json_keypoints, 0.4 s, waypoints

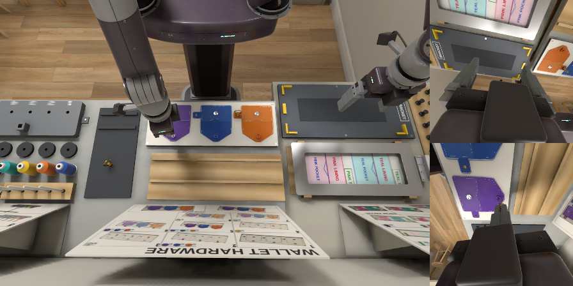R 415 -98 88, 0 -1 -100, 98 22 0, 3. L 378 412 177, 0 0 -100, 0 -100 0, 94. Base. Camera 654 41 682, -32 -1 -95, -1 100 0
{"right": {"points": [414.9, -97.6, 207.8, 404.3, -100.8, 87.8, 426.5, -95.8, 87.8]}, "left": {"points": [378.7, 412.1, 297.1, 378.4, 354.8, 177.2, 378.4, 468.8, 177.0]}, "base": [0.0, 0.0, 0.000]}

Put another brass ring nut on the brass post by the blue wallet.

{"right": {"points": [351.6, -41.6, 205.0, 345.5, -50.0, 85.1, 357.1, -33.7, 85.0]}, "left": {"points": [378.4, 411.9, 297.2, 378.3, 354.8, 177.2, 378.3, 468.8, 177.1]}, "base": [0.1, 0.2, 0.000]}
